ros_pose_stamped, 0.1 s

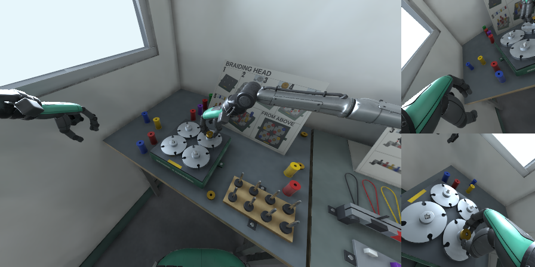R 535 -31 90, -1 0 -100, 58 81 -1, 18, tips 14 31 124, 24 65 125, 6 63 124, -10 41 57, -22 41 52. L 467 388 157, 0 0 -100, -97 26 0, 38, tips 15 -20 124, 24 -73 125, 6 -73 126, -10 -40 66, -21 -39 60. Base. Head 1 36. Camera 155 2 469, 71 1 -71, 2 -100 0
right_pose: {position: {x: 0.5354, y: -0.0305, z: 0.0903}, orientation: {x: -0.307, y: -0.952, z: 0.001, w: 0.007}}
right_gripper: {position: 0.0178}
right_thumb: {thumb_x: 0.0143, thumb_y: 0.0308, thumb_z: 0.1236}
right_index: {index_x: 0.0238, index_y: 0.0645, index_z: 0.1250}
right_middle: {middle_x: 0.0056, middle_y: 0.0626, middle_z: 0.1240}
right_ring: {ring_x: -0.0096, ring_y: 0.0412, ring_z: 0.0572}
right_little: {little_x: -0.0216, little_y: 0.0410, little_z: 0.0519}
left_pose: {position: {x: 0.4671, y: 0.3881, z: 0.1565}, orientation: {x: 0.610, y: -0.793, z: -0.001, w: 0.002}}
left_gripper: {position: 0.0381}
left_thumb: {thumb_x: 0.0149, thumb_y: -0.0201, thumb_z: 0.1242}
left_index: {index_x: 0.0235, index_y: -0.0730, index_z: 0.1253}
left_middle: {middle_x: 0.0062, middle_y: -0.0733, middle_z: 0.1256}
left_ring: {ring_x: -0.0095, ring_y: -0.0403, ring_z: 0.0658}
left_little: {little_x: -0.0215, little_y: -0.0389, little_z: 0.0599}
base: {forward: 0.0000, left: 0.0000, turn_left: 0.000}
head: {pan: 0.017, tilt: 0.628}

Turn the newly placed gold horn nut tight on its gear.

right_pose: {position: {x: 0.5348, y: -0.0313, z: 0.0908}, orientation: {x: -0.485, y: -0.874, z: 0.004, w: 0.003}}
right_gripper: {position: 0.0029}
right_thumb: {thumb_x: 0.0182, thumb_y: 0.0537, thumb_z: 0.1156}
right_index: {index_x: 0.0220, index_y: 0.0504, index_z: 0.1203}
right_middle: {middle_x: 0.0058, middle_y: 0.0525, middle_z: 0.1203}
right_ring: {ring_x: -0.0106, ring_y: 0.0422, ring_z: 0.0562}
right_little: {little_x: -0.0214, little_y: 0.0415, little_z: 0.0514}
left_pose: {position: {x: 0.4669, y: 0.3882, z: 0.1570}, orientation: {x: 0.610, y: -0.793, z: -0.001, w: 0.002}}
left_gripper: {position: 0.0382}
left_thumb: {thumb_x: 0.0151, thumb_y: -0.0200, thumb_z: 0.1241}
left_middle: {middle_x: 0.0062, middle_y: -0.0735, middle_z: 0.1256}
left_little: {little_x: -0.0211, little_y: -0.0392, little_z: 0.0596}
base: {forward: 0.0000, left: -0.0001, turn_left: 0.000}
head: {pan: 0.020, tilt: 0.629}
